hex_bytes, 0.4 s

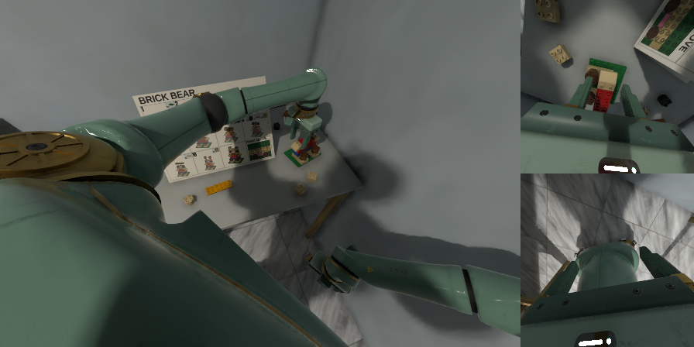R 205 679 63, 0 100 0, 77 0 -64, 110. L 142 454 473, 0 100 0, -56 0 83, 51. Base. Head 40 54. Camera 1315, 0 81 58, 100 0 0

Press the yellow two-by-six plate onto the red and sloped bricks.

800800800800800800000BB78867667FB81589B886800800800800800
